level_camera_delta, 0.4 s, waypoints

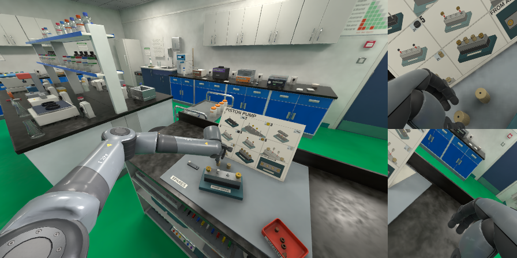R 555 361 146, -1 100 0, 59 0 80, 56, tips 17 11 124, 27 83 125, 6 83 124, -16 83 121. L 143 520 534, -4 100 -8, -54 -9 -84, 29, tips 17 -24 123, 26 -70 125, 6 -70 124, -13 -40 67. Base. Camera 583, 0 52 85, 100 0 0

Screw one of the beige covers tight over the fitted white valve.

R500500500500500500499t500500500i500500500m500500500r500500500 L500523501501500501492t500496500i499506500m500504500r500500500 B500500500
